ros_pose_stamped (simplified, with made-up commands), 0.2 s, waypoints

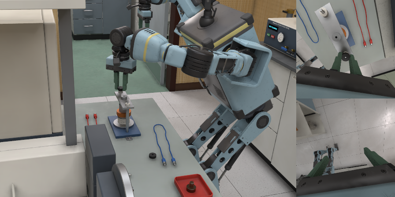R 305 -422 215, 0 0 -100, 0 -100 0, 110. L 584 198 151, 1 0 -100, 78 -63 1, 23. Base. Camera 901 1500 716, -29 -86 -42, -95 30 4
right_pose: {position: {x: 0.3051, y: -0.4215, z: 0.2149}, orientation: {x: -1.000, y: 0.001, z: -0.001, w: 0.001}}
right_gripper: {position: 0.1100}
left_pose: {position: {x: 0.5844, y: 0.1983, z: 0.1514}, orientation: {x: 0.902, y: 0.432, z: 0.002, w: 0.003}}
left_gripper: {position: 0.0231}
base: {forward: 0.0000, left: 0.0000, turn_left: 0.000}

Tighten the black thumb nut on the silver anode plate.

right_pose: {position: {x: 0.3050, y: -0.4211, z: 0.2151}, orientation: {x: -1.000, y: 0.001, z: -0.001, w: 0.001}}
left_pose: {position: {x: 0.5840, y: 0.2002, z: 0.1504}, orientation: {x: 0.937, y: 0.349, z: 0.003, w: -0.001}}
left_gripper: {position: 0.0140}
base: {forward: -0.0001, left: 0.0001, turn_left: 0.000}
